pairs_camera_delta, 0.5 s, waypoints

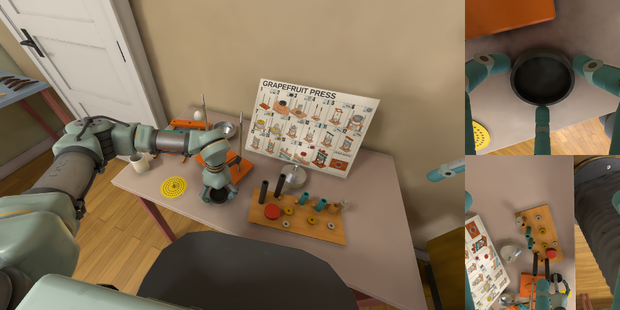R 424 66 291, 0 68 73, -88 35 -32, 142, tips 0 -82 147, 71 41 147, -71 41 147. L -49 135 663, 1 68 73, 93 27 -26, 73, tips 0 43 146, 39 -22 147, -39 -23 147. Base. Camera 598, 0 -68 -73

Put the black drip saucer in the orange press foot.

R: position x=+0 y=+0 z=+0 | L: position x=+0 y=+1 z=+1 rotation rx=+0.1 ry=+0.0 rz=+0.0 grip=-25 thumb thumb_x=+0 thumb_y=-15 thumb_z=-3 index index_x=-19 index_y=+10 index_z=-4 middle middle_x=+19 middle_y=+11 middle_z=-4
